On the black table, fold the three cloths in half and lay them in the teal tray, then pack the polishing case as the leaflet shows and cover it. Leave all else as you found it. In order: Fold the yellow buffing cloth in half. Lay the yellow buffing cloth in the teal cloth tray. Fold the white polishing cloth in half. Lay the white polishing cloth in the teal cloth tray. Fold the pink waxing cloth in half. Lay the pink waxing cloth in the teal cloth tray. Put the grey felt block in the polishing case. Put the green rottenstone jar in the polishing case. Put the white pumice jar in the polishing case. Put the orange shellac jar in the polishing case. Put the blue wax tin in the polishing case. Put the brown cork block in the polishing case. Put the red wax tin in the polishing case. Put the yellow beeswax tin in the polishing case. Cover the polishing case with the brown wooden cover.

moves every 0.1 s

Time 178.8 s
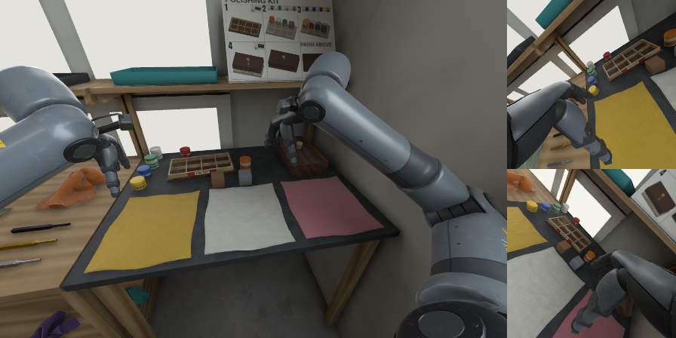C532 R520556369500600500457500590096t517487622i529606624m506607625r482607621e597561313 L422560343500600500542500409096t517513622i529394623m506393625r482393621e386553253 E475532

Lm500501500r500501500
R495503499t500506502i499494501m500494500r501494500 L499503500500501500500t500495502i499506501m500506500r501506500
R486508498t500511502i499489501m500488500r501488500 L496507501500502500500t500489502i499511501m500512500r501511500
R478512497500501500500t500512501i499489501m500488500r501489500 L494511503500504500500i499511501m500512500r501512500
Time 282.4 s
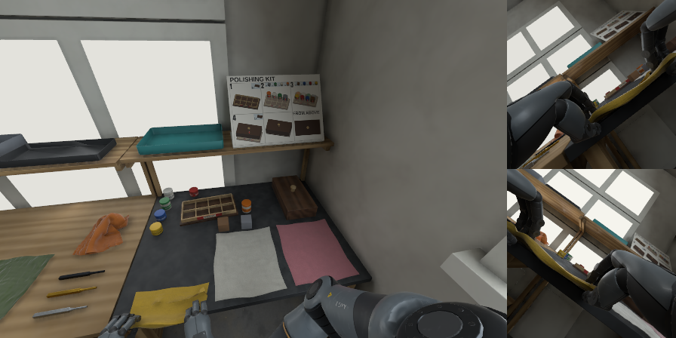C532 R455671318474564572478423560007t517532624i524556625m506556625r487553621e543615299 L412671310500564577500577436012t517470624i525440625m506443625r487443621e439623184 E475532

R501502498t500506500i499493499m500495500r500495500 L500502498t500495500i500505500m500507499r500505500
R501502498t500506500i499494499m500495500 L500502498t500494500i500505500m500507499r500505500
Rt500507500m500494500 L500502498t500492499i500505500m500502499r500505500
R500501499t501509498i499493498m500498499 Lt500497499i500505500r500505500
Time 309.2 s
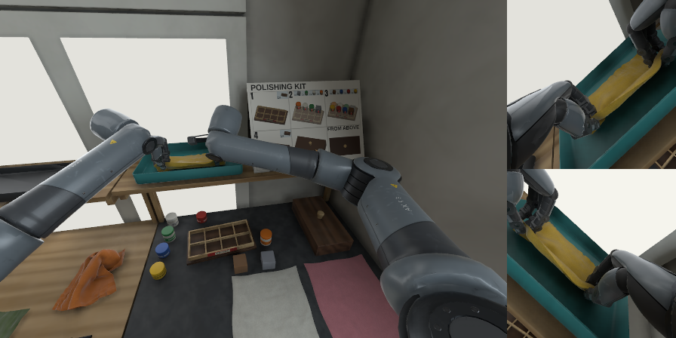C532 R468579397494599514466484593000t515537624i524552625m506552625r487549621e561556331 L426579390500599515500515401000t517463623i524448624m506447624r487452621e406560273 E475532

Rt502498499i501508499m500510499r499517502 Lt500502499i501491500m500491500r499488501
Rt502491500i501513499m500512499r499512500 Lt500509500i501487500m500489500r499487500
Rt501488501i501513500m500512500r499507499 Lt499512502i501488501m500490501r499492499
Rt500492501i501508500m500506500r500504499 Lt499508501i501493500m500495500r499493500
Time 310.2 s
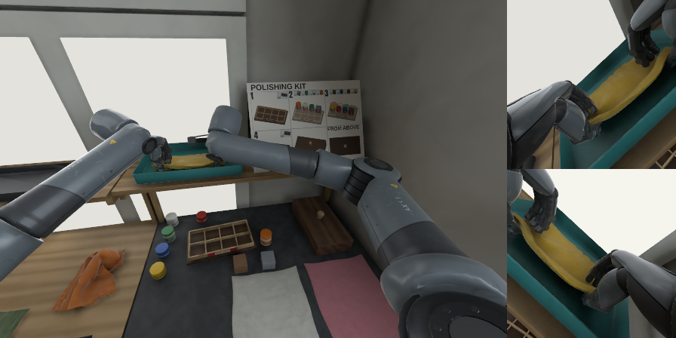C532 R468579397494599514466485593021t517528624i525566624m506566624r486565621e561556331 L426579390500599515500515401021t517472623i525435624m506434624r486435621e407560273 E475532

Lt501489498i500504499m500503499
Li500504499r500502500
Lt500497499r500502500
Lt500501500i500500501m500501500r500502500
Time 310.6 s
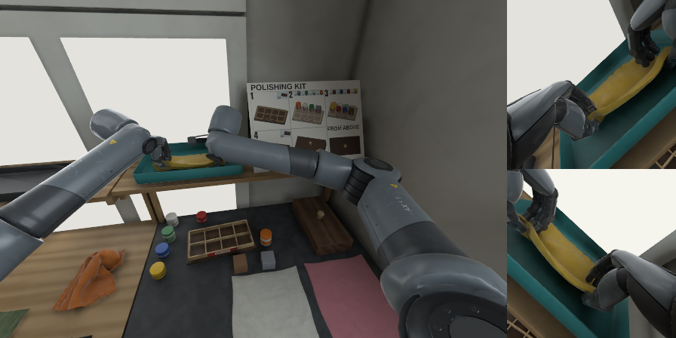C532 R468579397494599514466484593021t517528624i525566624m506566624r486565621e561556331 L426579390500599515500515401008t517462621i525439623m506437623r486439621e407560273 E475532

R501499498499500500500 L500500498499500500500t500504501i500499501m500500501r500502500
R501498495497500499500 L501499495497500500500t500504502i500498501
R502497493496500498500 L501498492496500500500i500499500r500501500
R502496492496499498500 L502497491495500500500m500501500r500501500
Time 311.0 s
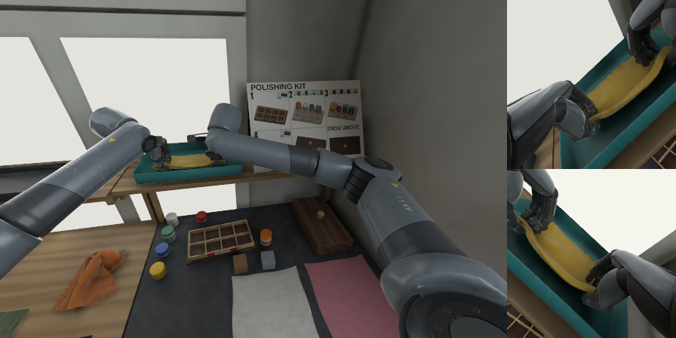C532 R468578395496599511466488593021t517528624i525566624m506566624r486565621e561555331 L427578388500599512500512401013t517467623i525437625m506437624r486441621e406559273 E475532

R501493492496499498500e500491500 L502494492496499500500t500505500i500498500m500498500r499493500
R501490493497500499500 L501491493497499500500
R501492496 L500493495498500500500
R501497498 Li500499500
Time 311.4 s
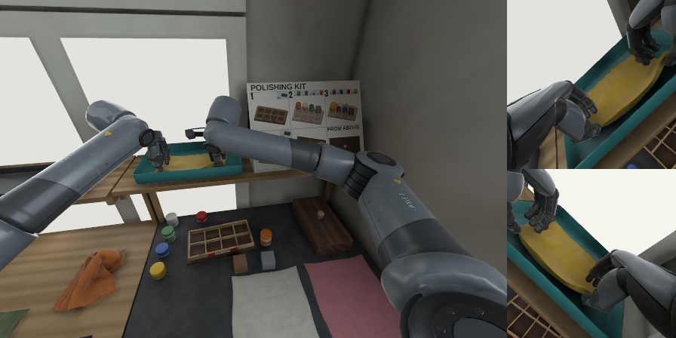C532 R469576393497600507465493593021t517528624i525566624m506566624r486565621e561553332 L427576385500600507501507400020t517471623i525435625m506435624r486435621e406557273 E475532

hold
L500500501
hold
hold
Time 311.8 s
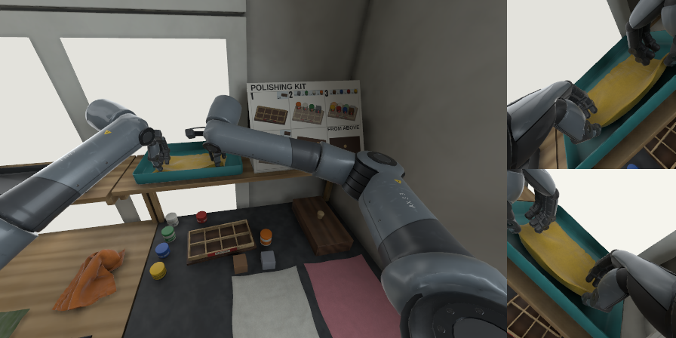C532 R469576392497600507465493593021t517528624i525566624m506566624r486565621e561553331 L427576385500600507500507400020t517471623i525435625m506435624r486434621e406557273 E475532

R500499499t500499500i500501500r500501500 L500499499t500502500i500499500m500499500r500499500
R500496498499500500500t500495500i500505500m500505500r499506500 L500496498499500500500t500506500i500495500m500495500r500495500
R500493496499500499500 L501493496m500495500
R501491494499500499500t500496500 L501491494499500500500
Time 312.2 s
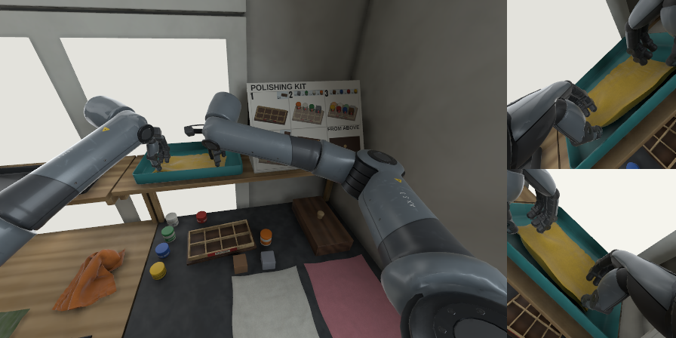C532 R469574391498600506465494594029t517524624i526570624m506570624r485571621e561552332 L427574384500600506500506400030t517476623i526430625m506430624r485430621e406556273 E475532

R501491492 L501490492
R502489491 L502488491501500500500
R502488490502500501500 L502488490502500500500
R503487490503500501500 L501488489503500500500
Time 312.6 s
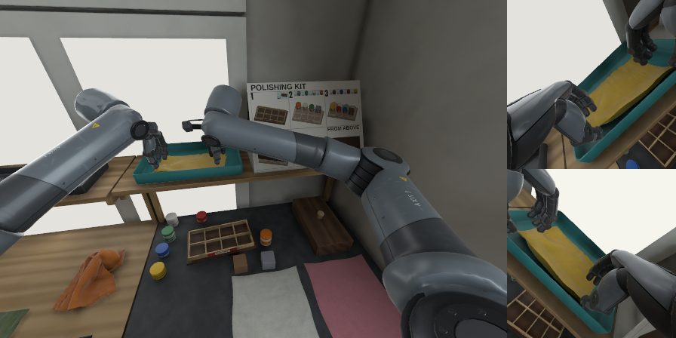C532 R470569388497600507465492593031t517523624i526570624m506571624r485571621e562550331 L428569380500600508501508400031t517477623i526430625m506430624r485429621e403556271 E475532

R503487490504500501500 L501487489504500500500
R502487490504500501500 L501486491504500500500
R501487491504500502500 L501486492504500500500
R502486493504500502500 L501487492504500500500
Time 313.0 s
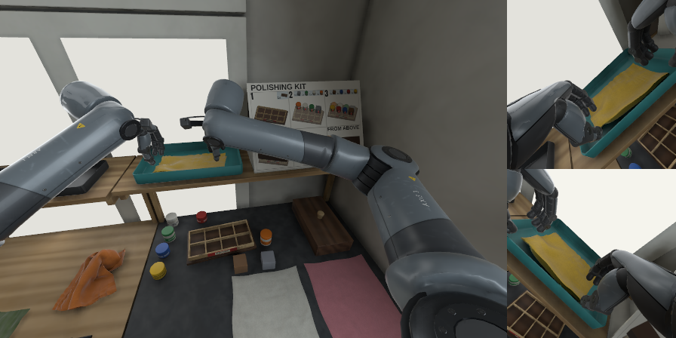C532 R471563384495599514466486593031t517523624i526570624m506571624r485571621e565549331 L428563376500599514501514401031t517477623i526430625m506430624r485429621e399556268 E475532

R502487493504500502500 L501487493505500500500
R502487493504500502500 L501487494505500500500
R502488494505500501500 L501487494505500499500
R501489496505500501500 L500489495504500500500
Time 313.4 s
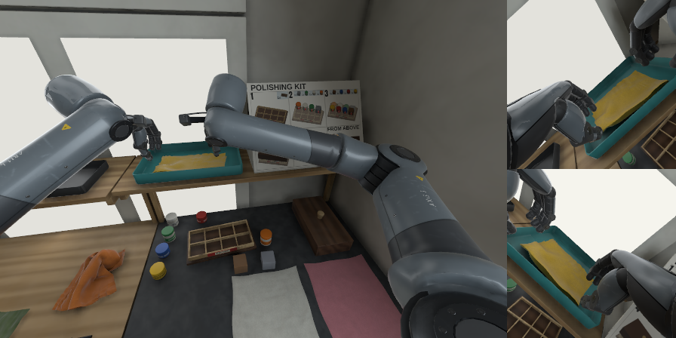C532 R472558382493598520466478592031t517523624i526570624m506571624r485571621e568548330 L429558374500598522501522402031t517477623i526430625m506430624r485429621e396557265 E475532

R500491497503500501500 L500491496504500500500
R500494498502500501500 L500495498
hold
hold
hold
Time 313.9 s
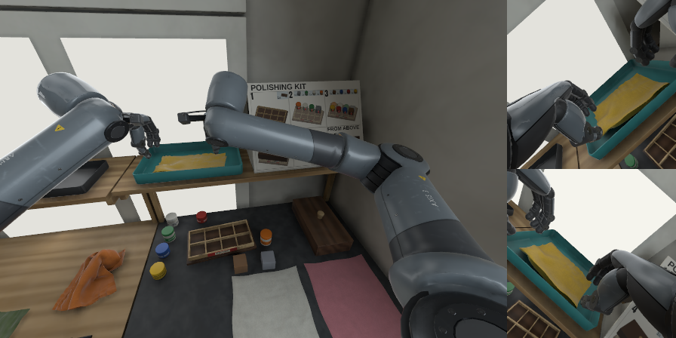C532 R471556381492597523466476591031t517523624i526570624m506571624r485571621e569548330 L429556373500597524501524403031t517477623i526430625m506430624r485429621e395557264 E475532

L499500502497499500500t500506500i501494500m500494500r499494500
L497500503494498500500t500512500i501488500m500488500r499488500
L497501503492497499500t500516500i501484500m500484500r499486500
L497502503491496499500t500514500i501487500m500486500r499487500
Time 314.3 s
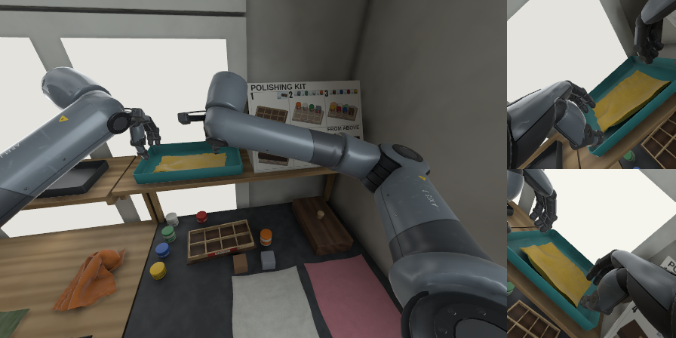C532 R472556381492597523466476591031t517523624i526570624m506571624r485571621e569548330 L428556374500599517504517401053t517488623i527418625m506418625r484418621e398554267 E475532

L497504503490496500500i501492500m500492500
R500500500 L496506503490496500500
L495508503491496500500
L496509503492496499500
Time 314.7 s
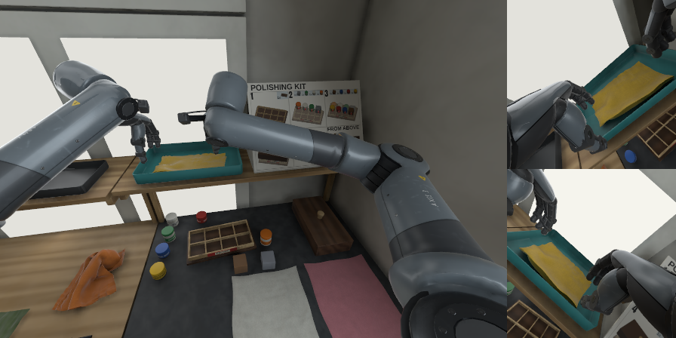C532 R471556381492597523466476591031t517523624i526570624m506571624r485571621e569548330 L426559375500600502510502400070t517496623i527410625m506410625r484410621e403550271 E475532

L497510503494497499500
L497512502495498500500
L498513501496498500500
L498513501
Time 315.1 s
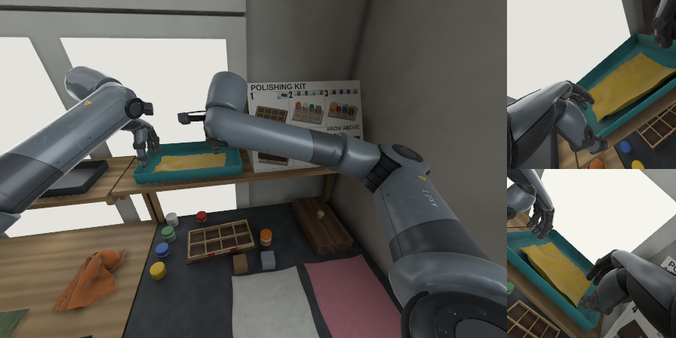C532 R471556381492597523466476591031t517523624i526570624m506571624r485571621e569548329 L425564376501600494513494401070t517497623i527410625m506410625r484410621e406550274 E475532

L498514501499500500500
L499516500
L499519500e495506497
Re501497500 L499520500e494507497
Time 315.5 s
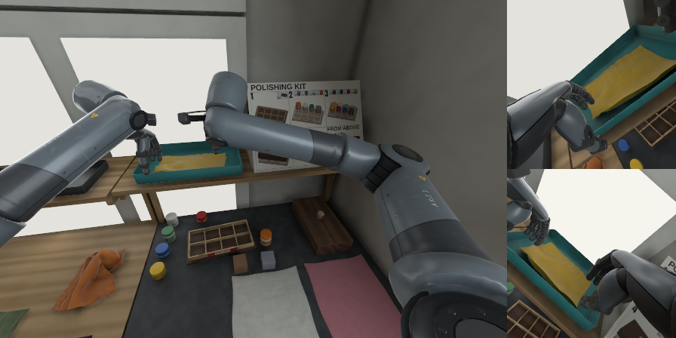C532 R471556381492597523466476591031t517523624i526570624m506571624r485571621e569548330 L424571376501600493513493401070t517497623i527410625m506410625r484410621e405553273 E475532

L499519500
L501516500
L501509500
hold
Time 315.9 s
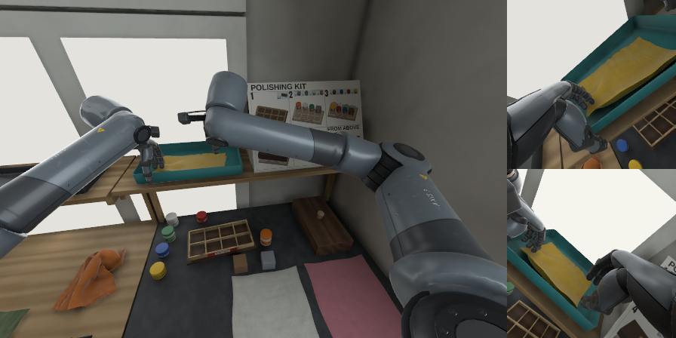C532 R471556381492597523466476591031t517523624i526570624m506571624r485571621e569547329 L424577376501600493513493401070t517497623i527410625m506410625r484410621e404556272 E475532

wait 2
L500500500
L500501500
L500502500
hold
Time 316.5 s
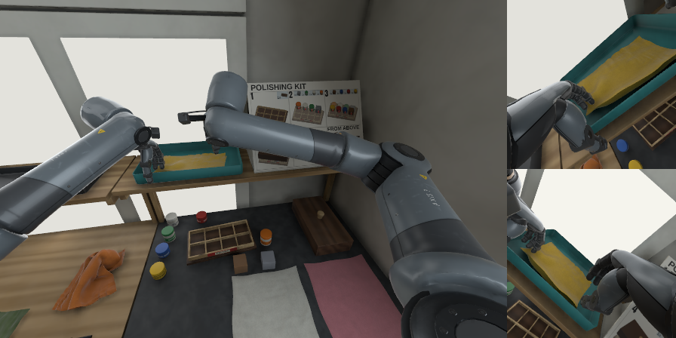C532 R471556381492597523466476591031t517523624i526570624m506571624r485571621e569547329 L424578376501600493513493401070t517497623i527410625m506410625r484410621e404556272 E475532

L500501499
L500501499
L500502500
hold
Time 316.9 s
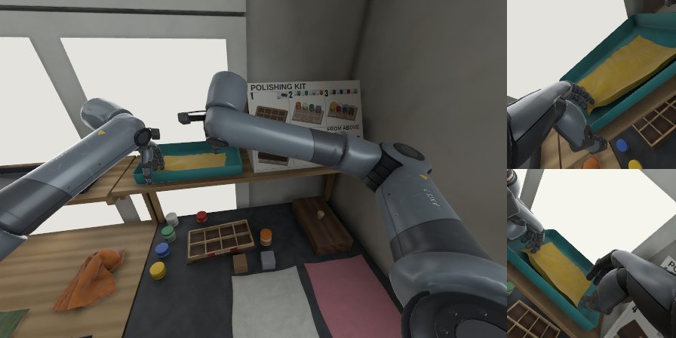C532 R471556381492597523466476591031t517523624i526570624m506571624r485571621e569547329 L424578376501600493513493401070t517497623i527410625m506410625r484410621e404557272 E475532

L500502500
hold
hold
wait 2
L500501499
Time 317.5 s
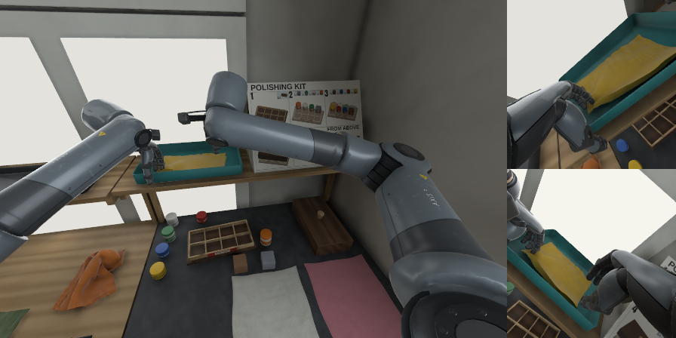C532 R471556381492597523466476591031t517523624i526570624m506571624r485571621e569547329 L424579376501600493513493401070t517497623i528410625m506410625r484410621e404557272 E475532

L501501497
L501501496
L501501496
L500502495
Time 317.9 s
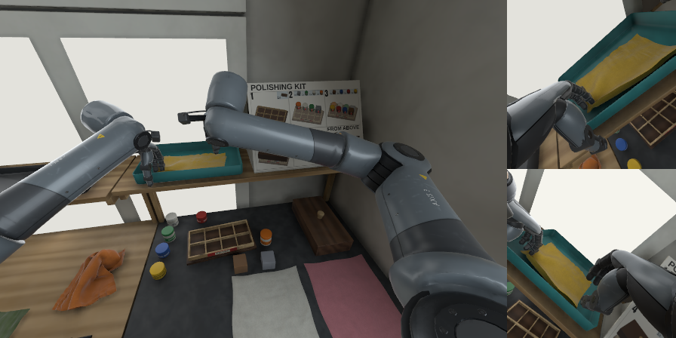C532 R471556381492597523466476591031t517523624i526570624m506571624r485571621e569547329 L424579375501600493513493401070t517497623i528410625m506410625r484410621e403558271 E475532

L500502495
L500501496
L501501496
L501501496
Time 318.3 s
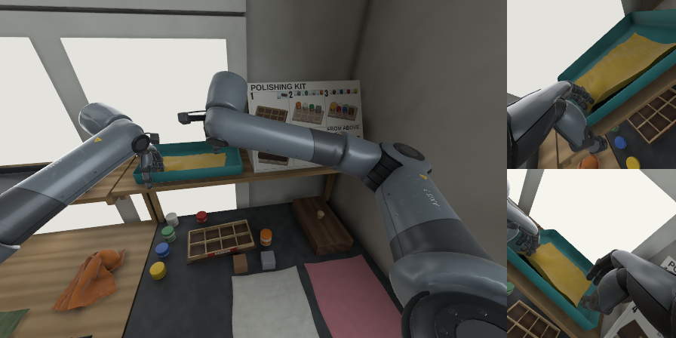C532 R471556381492597523466476591031t517523624i526570624m506571624r485571621e569547329 L425580373501600493513493401070t517497623i528410625m506410625r484410621e401559269 E475532

L501501496
L501501495
L501501495
L500501496
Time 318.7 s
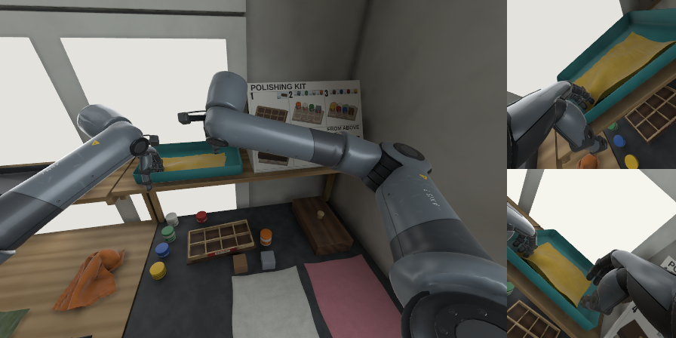C532 R471556381492597523466476591031t517523624i526570624m506571624r485571621e569547329 L425580371501600493514493401070t517497623i528410625m506410625r484410621e400560268 E475532

L500501496
L501501496
L501501496
L501501496
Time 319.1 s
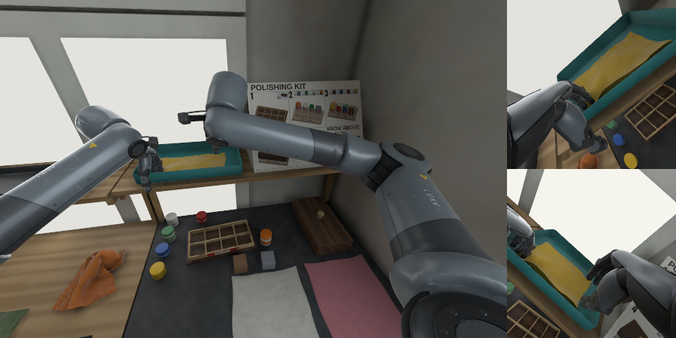C532 R471556381492597523466476591031t517523624i526570624m506571624r485571621e569547329 L425581369501600494513493401070t517497623i528410625m506410624r484410621e399560267 E475532

hold
hold
hold
L500494501499499500500
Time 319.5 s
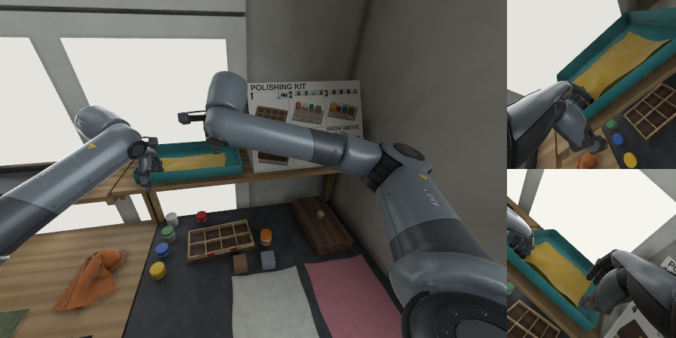C532 R471556381492597523466476591031t517523624i526570624m506571624r485571621e569547329 L425580369501600493514493401070t517497623i528410625m506410624r484410621e398560267 E475532

L499487501
L500481501
L501478501
L501477499501500500500
